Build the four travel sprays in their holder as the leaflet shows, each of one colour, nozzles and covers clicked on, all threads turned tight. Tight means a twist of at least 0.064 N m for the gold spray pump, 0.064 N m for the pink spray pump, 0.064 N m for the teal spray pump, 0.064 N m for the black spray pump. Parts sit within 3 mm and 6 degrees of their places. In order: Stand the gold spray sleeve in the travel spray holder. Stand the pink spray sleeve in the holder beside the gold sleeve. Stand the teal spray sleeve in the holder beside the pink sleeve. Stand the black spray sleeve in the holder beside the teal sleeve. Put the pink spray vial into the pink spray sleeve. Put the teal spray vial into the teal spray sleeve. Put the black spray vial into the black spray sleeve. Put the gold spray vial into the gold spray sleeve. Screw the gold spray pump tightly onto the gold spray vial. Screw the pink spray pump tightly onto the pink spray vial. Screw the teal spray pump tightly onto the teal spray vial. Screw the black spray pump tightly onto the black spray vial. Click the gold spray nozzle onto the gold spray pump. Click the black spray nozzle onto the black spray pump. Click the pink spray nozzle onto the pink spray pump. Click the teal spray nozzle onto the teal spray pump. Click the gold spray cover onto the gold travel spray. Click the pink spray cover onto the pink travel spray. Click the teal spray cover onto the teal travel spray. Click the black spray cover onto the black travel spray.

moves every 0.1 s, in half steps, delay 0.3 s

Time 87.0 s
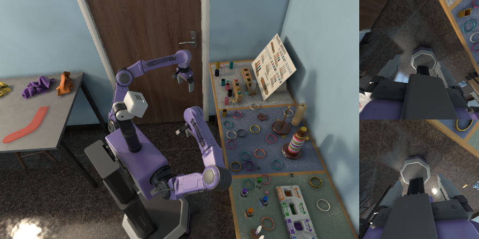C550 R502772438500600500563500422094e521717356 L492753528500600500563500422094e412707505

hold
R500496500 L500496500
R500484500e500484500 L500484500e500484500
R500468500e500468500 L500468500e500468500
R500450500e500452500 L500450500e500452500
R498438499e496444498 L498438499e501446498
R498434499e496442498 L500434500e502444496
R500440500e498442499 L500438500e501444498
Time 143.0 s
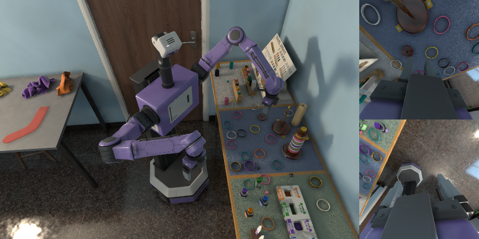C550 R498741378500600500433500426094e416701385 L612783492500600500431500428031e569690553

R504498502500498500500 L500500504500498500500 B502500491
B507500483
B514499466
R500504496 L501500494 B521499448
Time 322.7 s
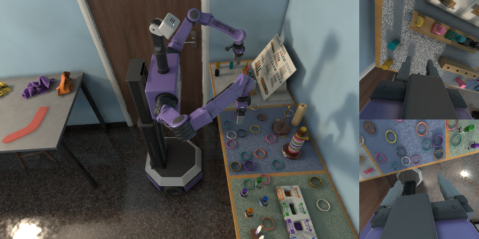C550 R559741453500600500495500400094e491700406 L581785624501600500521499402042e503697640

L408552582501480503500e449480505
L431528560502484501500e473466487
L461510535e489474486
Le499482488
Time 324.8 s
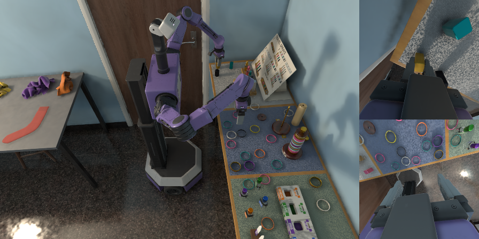C550 R559741453500600500495500400094e491700406 L556809648500600500540500408025e496696642

L580382467500516500500e518464462
L620368453500526500500
L644372444500532500500
L657402440500534500500
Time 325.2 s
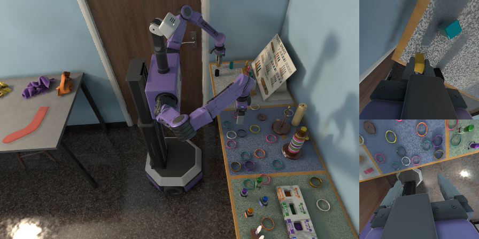C550 R559741454500600500495500400094e491700406 L558802647500600500538500408025e495692639

L662436438500534500500
L656470437498534499500
L645490442498532499500
L608500454499524497500
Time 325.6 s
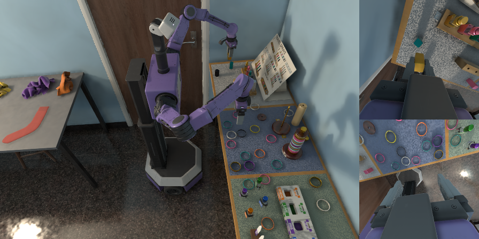C550 R559741453500600500495500400094e491700406 L583779638499600501520501402025e510691629

L571504472499516497500
L535510486
L514514498
hold
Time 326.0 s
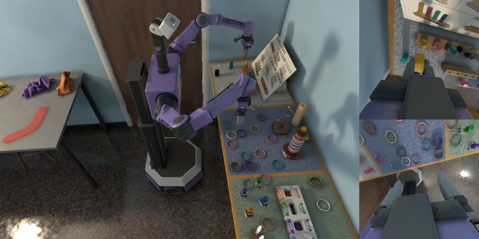C550 R560741453500600500495500400094e491700406 L605777628499600500504500400025e526701620

L501508503
hold
hold
hold
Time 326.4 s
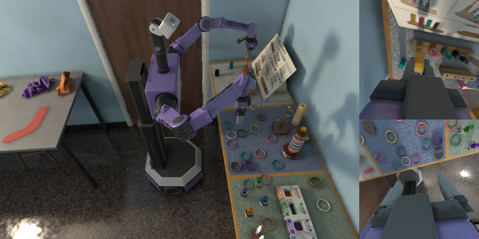C550 R559741453500600500495500400094e491700406 L608779627500600499501499400025e528704619

L501504498
L501512498503498499500
L501530498
L498548499
L498562499
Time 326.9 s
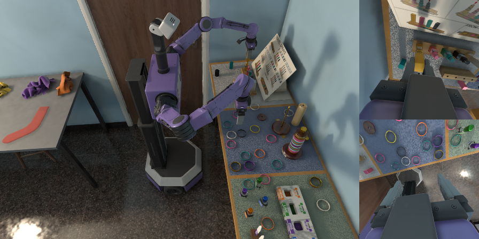C550 R559741453500600500495500400094e491700406 L608779628500600500501500400025e528704619

L500566500e510530507
L500558500
L500546500
L500538500
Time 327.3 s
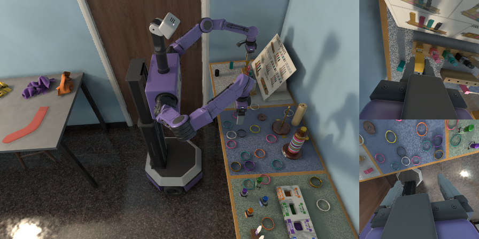C550 R559741453500600500495500400094e491700406 L608786627500600501502501400025e529705619

L500534500
L500530500
hold
hold
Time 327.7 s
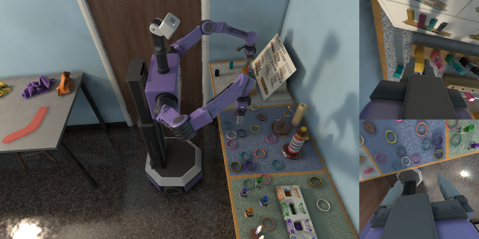C550 R559741453500600500495500400094e491700406 L609794627500600501502501400025e530709620

hold
L499516502
L499504502499500502513
L499502502
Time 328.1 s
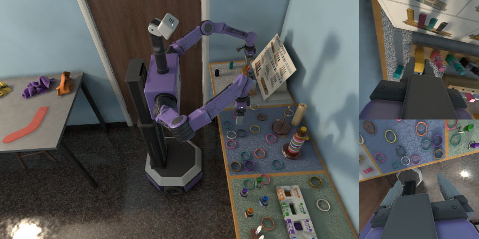C550 R559741453500600500495500400094e491700406 L609794627501600501502501400025e531710619

hold
hold
L496490498
L498474499
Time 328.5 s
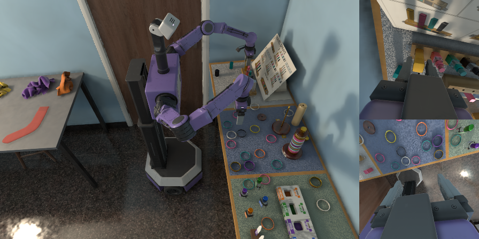C550 R559742453500600500495500400094e491700406 L609795627500600501502501400038e530710619

L500458500
L500444500
L496444494
L484460473
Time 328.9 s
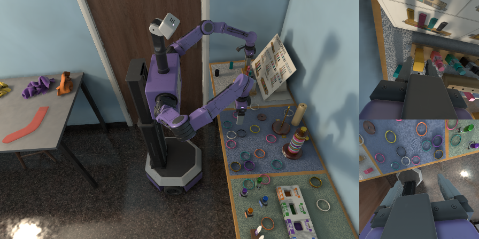C550 R559741453500600500495500400094e491700406 L608793627500600501502501400038e530709619

L469480448500500500504
L448494413
L432498386e460432486
L418498366
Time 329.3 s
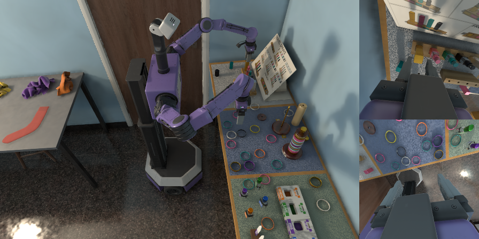C550 R559741453500600500495500400094e491700406 L607784625500600501502501400038e527702619

L413498357
L411500356
L412502354
L412508354e476454444
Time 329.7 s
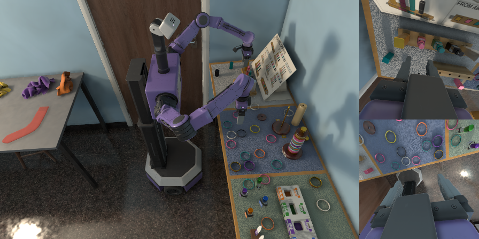C550 R559741453500600500495500400094e491700406 L598784610501600501502501400042e522694617

L412518354e484464439
L412546354e501478428
L412572354497502501500e516492410
L413582357e523502400
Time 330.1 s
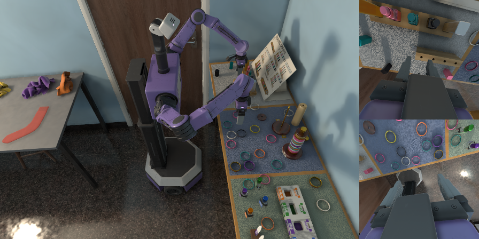C550 R559741453500600500495500400094e491700406 L584784586501600501502501400042e517683608

L419574364
L434552391
L452530420497500501500
L473514454
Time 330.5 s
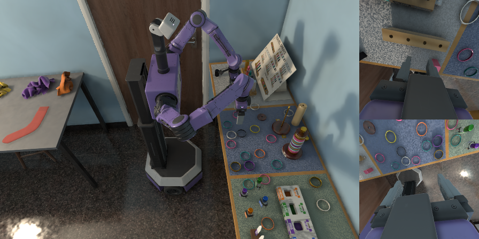C550 R559741453500600500495500400094e491700406 L567795559501600501502501400042e518681590

hold
L496502494
hold
hold
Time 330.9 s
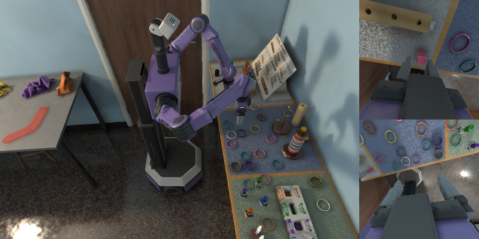C550 R559741453500600500495500400094e491700406 L560800547500600501502501400042e519681582

hold
L503524499
L506546501
L506552501
L504538500
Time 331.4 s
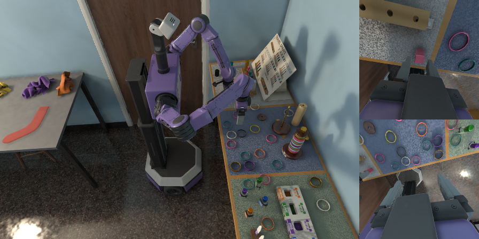C550 R559741453500600500495500400094e491700406 L559800546500600500502500400042e519681582

L502520501
L500508500500500500460
L499502502500500500460
L500500500500500500460
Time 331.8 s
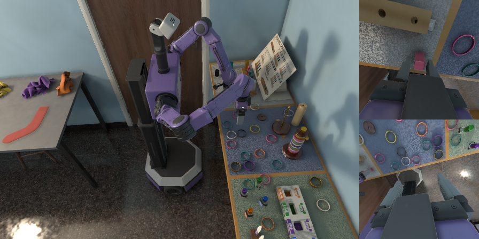C550 R560741453500600500495500400094e491700406 L560808546500600500502500400042e523686579

hold
hold
L498500499500500500472
L499496502
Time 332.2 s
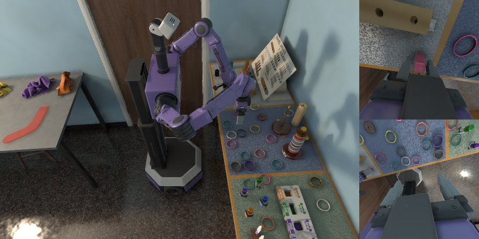C550 R559741453500600500495500400094e491700406 L560809546500600500502500400042e523686579

L502476505
L509450513
L527414537
L549386565e460464585
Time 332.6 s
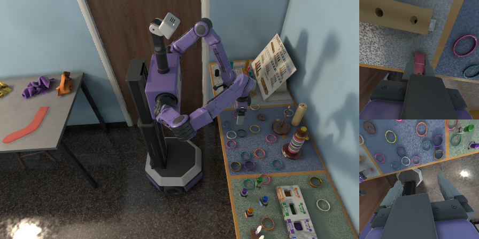C550 R559741453500600500495500400094e491700406 L560809546500600500502500400025e523686579

L571370598e459470605
L587374621e467486606
L595400636
L599432640
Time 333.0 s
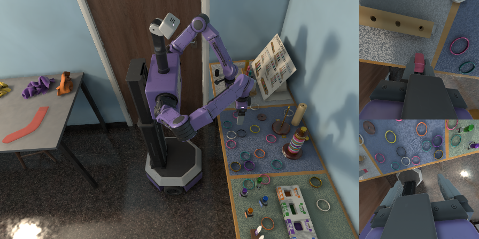C550 R559741453500600500495500400094e491700406 L564797551500600500502500400025e518681586

L601464641
L601484641
L601498641
L600502643e546566544
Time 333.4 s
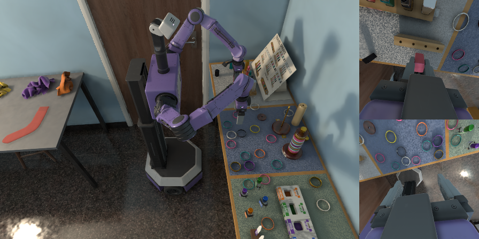C550 R559741453500600500495500400094e491700406 L579779571500600499502499400025e514680603

L595502636e549572537
L587502623
L565502593
L542504560
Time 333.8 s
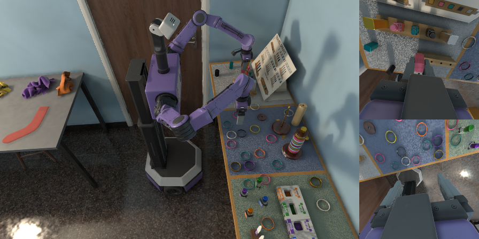C550 R559741453500600500495500400094e491700406 L596777594499600499502499400025e520688611

L522508528
L510514511
hold
L502508501
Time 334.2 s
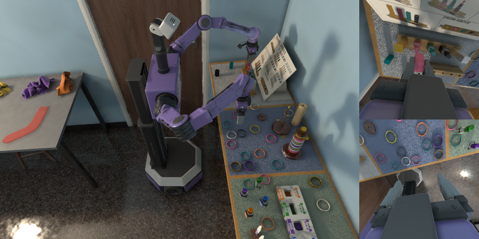C550 R560741453500600500495500400094e491700406 L608777612500600499502499400025e527699614

hold
hold
hold
L501504498
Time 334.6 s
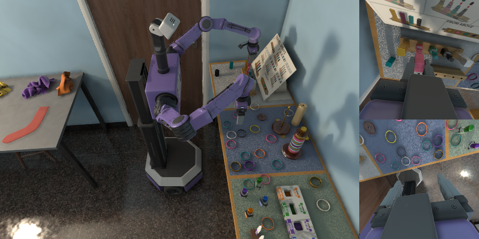C550 R559741453500600500495500400094e491700406 L609779613500600500502500400025e528700614

L503514499
L503532499
L502550501
L500562500
L500564500
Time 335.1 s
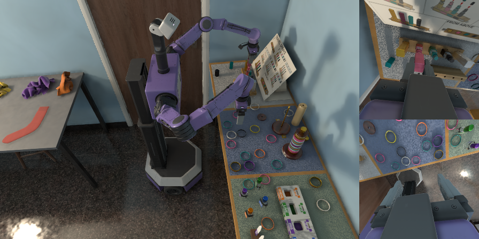C550 R559741453500600500495500400094e491700406 L609781613500600500502500400025e529701614

L500558500
L500548500
L500540500
L500536500
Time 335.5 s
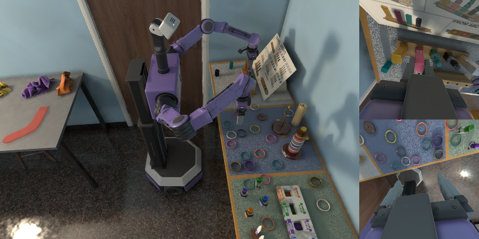C550 R559741453500600500495500400094e491700406 L609791613500600500502500400025e531705614

L500532500
hold
hold
hold
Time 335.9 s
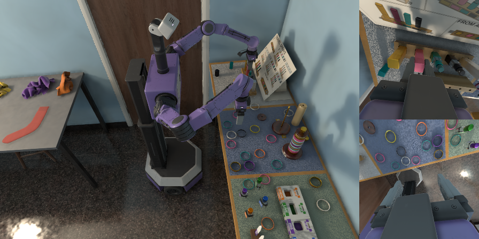C550 R559741453500600500495500400094e491700406 L609794613501600500502500400025e532707614

hold
L499516502
L501504503499500502513
L501502503
hold
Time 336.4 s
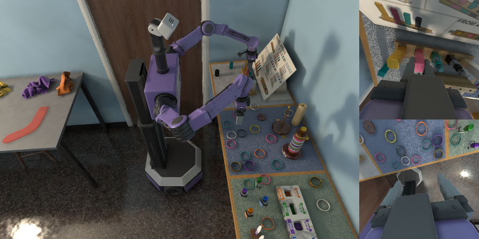C550 R558741453500600500495500400094e491700406 L609794613501600501502501400025e532707613

hold
L496490498
L498478499
L500462500
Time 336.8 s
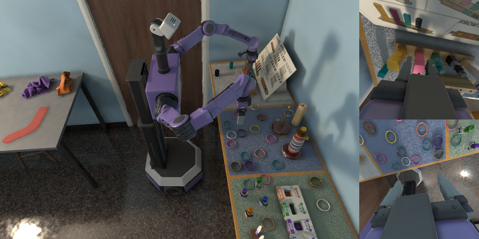C550 R560741453500600500495500400094e491700406 L609795613500600500502500400038e532707613

L499442502e485478508
L495432506500502500504
L478444523500506500500
L462466544500512500500
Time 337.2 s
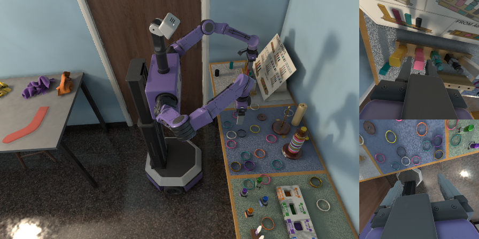C550 R559741453500600500495500400094e491700406 L609791613500600500502500400038e531706614

L436492574499522502500
L418510598499528502500
L405540612499532502500
L402566613500534500500
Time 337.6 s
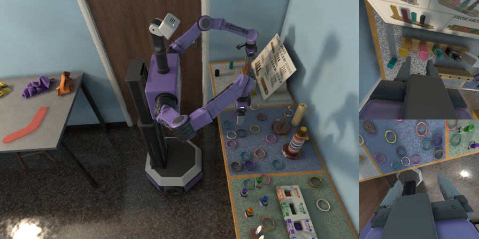C550 R559741453500600500495500400094e491700406 L604782619500600500496500400042e525700619

L411584599500530500500e439528582
L428582581500526500500e452534568
L452566555e470530544
L472544531502510501500e487520523
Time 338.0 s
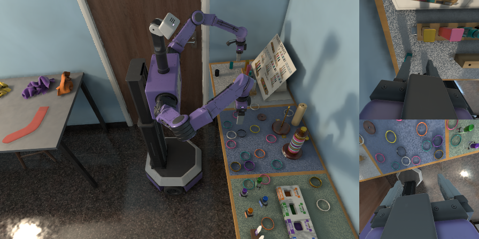C550 R559741453500600500495500400094e491700406 L590789635500600500480500402042e515699631

L488524512
hold
hold
hold
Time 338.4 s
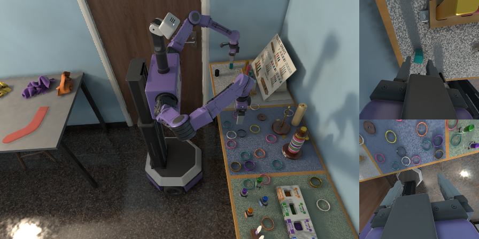C550 R559741453500600500495500400094e491700406 L582800644500600500470500405042e509704640

hold
L501524498500498500500
L503546499
L503552499
L503540499500498500500
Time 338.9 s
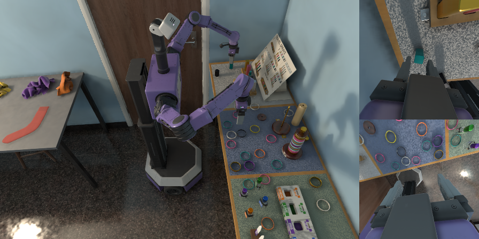C550 R559741453500600500495500400094e491700406 L582801644500600500470500405042e509704640

hold
L498508499500498500460
L498502499500500500460
L500500500500500500469
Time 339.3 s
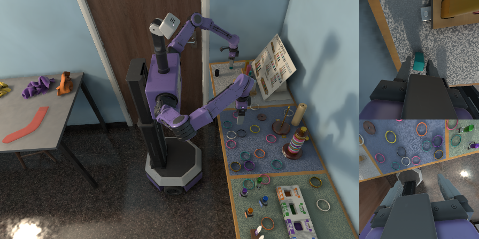C550 R560741453500600500495500400094e491700406 L583808644500600500471500404042e512707639

hold
L500496500
L502478496
L506452487500498500500
L522416462500492500500
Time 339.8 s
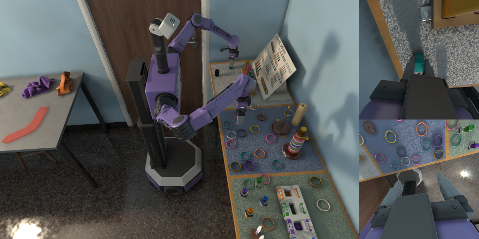C550 R559741453500600500495500400094e491700406 L582809644500600500471500404025e512708639

L542386431500486500500e505448461
L562366397500480500500e523442438
L574362371500476500500e536446420
L581374357500474500500
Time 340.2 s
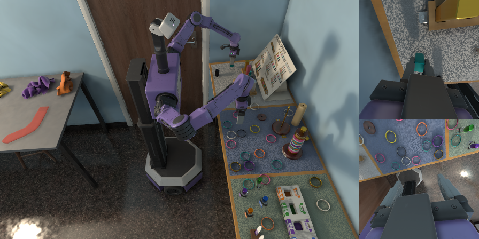C550 R559741454500600500495500400094e491700406 L585797639500600500475500403025e512702636

L583394353500472500500
L579430361498474499500
L573466373498476499500
L554508406498482499500
